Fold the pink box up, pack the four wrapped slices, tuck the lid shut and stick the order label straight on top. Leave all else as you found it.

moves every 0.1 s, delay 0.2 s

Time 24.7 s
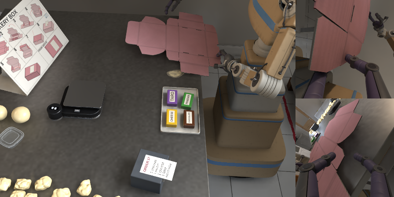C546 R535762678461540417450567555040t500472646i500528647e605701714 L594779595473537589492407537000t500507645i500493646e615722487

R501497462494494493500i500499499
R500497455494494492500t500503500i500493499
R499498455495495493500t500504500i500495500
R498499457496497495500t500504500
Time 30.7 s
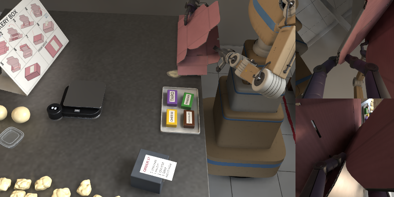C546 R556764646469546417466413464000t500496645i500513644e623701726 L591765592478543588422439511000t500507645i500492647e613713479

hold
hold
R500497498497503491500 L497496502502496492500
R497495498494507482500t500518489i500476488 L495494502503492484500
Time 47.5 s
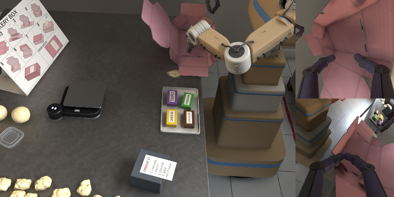C546 R587745649496568427423451458000t500491645i500505646e635686736 L556749589506567574479573435042t500529646i500471647e584696494

R475500464521474521500e428484451 L495497473503473469500
R473507464521475521500e435475446 L493499475503473469500
R473518468518478519500e450481446 L491503478503473469500
R475530475513484514500e470499456 L489509481503474468500
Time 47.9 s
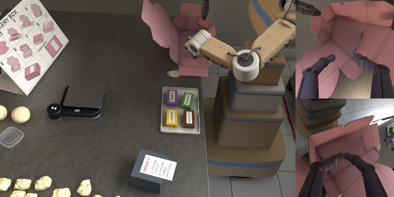C546 R575746634496587450464452420000t500491645i500505646e603688719 L553747577504561579540571442042t500529646i500471647e591698486

R478539482508489509500e484513466 L485516486503474468500
R483541487505493506500t500502500 L481523492503475468500
R488540491504496505500 L478530494503476466500
R495534496e504524489 L476533495504476466500
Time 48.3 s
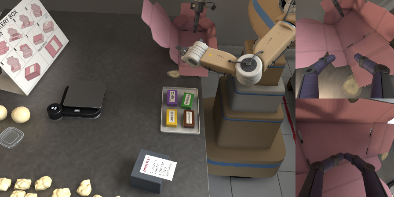C546 R564760624490593465493464407000t500491645i500505646e588686700 L547753569501557582586542470042t500529646i500471647e594701485

R500524500500500501500t500502499 L481526497503481474500
R502511501i500496498 L491513499500490487500
Rt500505498i500486493
Rt500512495i500474485
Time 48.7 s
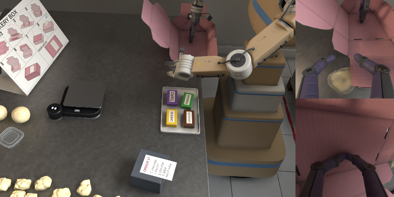C546 R561771623488594468497467406000t500495643i500507647e588694694 L538765568500552585600501500042t500529646i500471647e588705496

Rt500516492i500468480
L501502508
L502510524
L506512533
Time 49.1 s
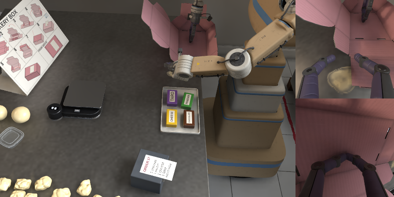C546 R561771622487594468497467406000t500497642i500506646e588694694 L537766568499553585600500501042t500529646i500471647e587705497

Rt500515493 L512505530
Ri500468481 L519493520
Rt500516493 L525482509
L527478509
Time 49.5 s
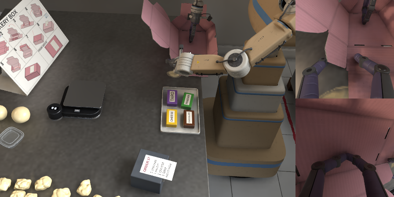C546 R561771623487594467497467406000t500497642i500507646e588694694 L542768580499553584600500501042t500529646i500471647e590711501

L525479518501500500500i500502500
Ri500467480 L519484528e504505503
Rt500515492 L508492535i500503499e494504516
L503498521
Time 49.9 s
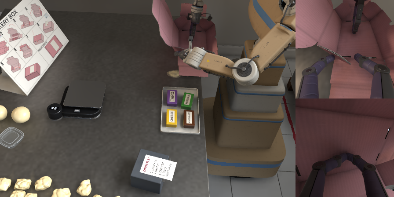C546 R561771623487594468497467406000t500498643i500507647e588694694 L551761586499554584600500501044t500529646i500469647e596714495

L506502486
L511504458
L515504448
L520505452i500499501
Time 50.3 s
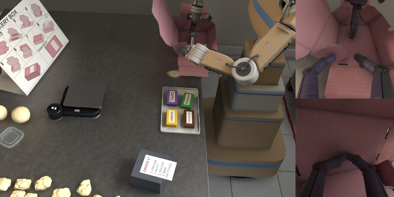C546 R561771623487594467497467406000t500498643i500507647e588694694 L554761587499553585600500501041t500529646i500472646e596715497

L530507459
L540508469
L547508481
L546509494
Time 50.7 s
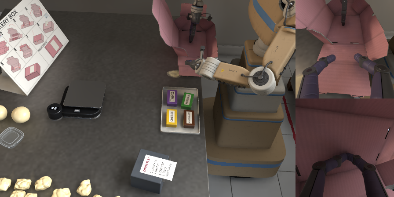C546 R561771623487594467497467406000t500498643i500507647e588694694 L564764568499553585600500501042t500529646i500471647e607712481

L536510511
L521509524
L502504532
L486496529
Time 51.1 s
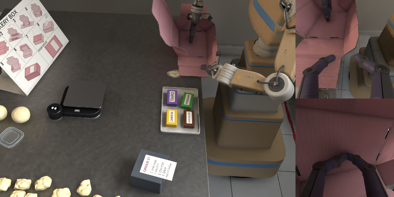C546 R561771623487594468497467406000t500498643i500507647e588694694 L581769568499553585600500501042t500529646i500471647e621712474

L475485517
L472479512e473495511
L474479519
L482484530t500499499
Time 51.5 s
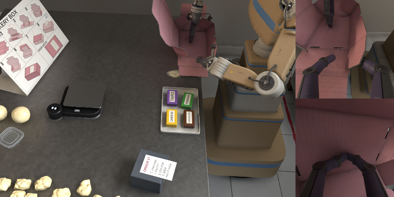C546 R561771623487594467497467406000t500498643i500507647e588694694 L574766577499553585600500501042t500530647i500471647e615717481

L496492537
hold
L500500487501500500500
L495502461504501500500
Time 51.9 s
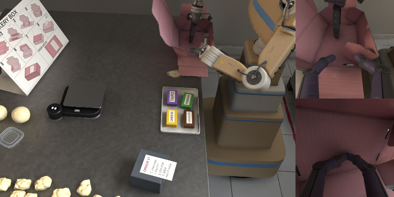C546 R561771623487594467497467406000t500498643i500507647e588694694 L569761590500553585600500500041t500529646i500471647e606718490

L490503453507503500500
L486502460510504500500
L480500473513506500500
L482499486512505500500
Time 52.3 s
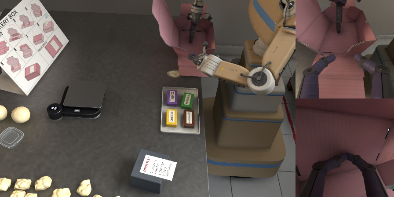C546 R561771623487594468497467406000t500498643i500507647e588694694 L565762575502547588600500498041t500529646i500471647e608715484

L490498495507502500500
hold
hold
hold
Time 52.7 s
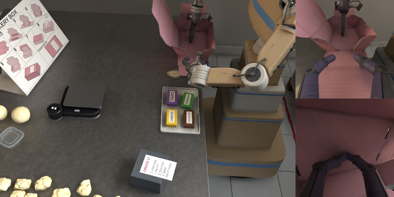C546 R561771623487594467497467406000t500498643i500507647e588694694 L559761570507534594600500492041t500529646i500471647e602713487

hold
Lt500503501i500497500
Lt500521503i500480502
Lt500546498i500457498
Lt500562485i500438487
Lt500548482i500444480
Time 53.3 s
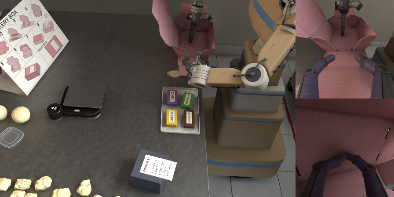C546 R561771623487594467497467406000t500498643i500507647e588694694 L559761570507534594600500493050t500534647i500467648e602713487

Lt500530482i500464481
Lt500513490
Rt500514491i500468480 Li500494495
Rt500513491
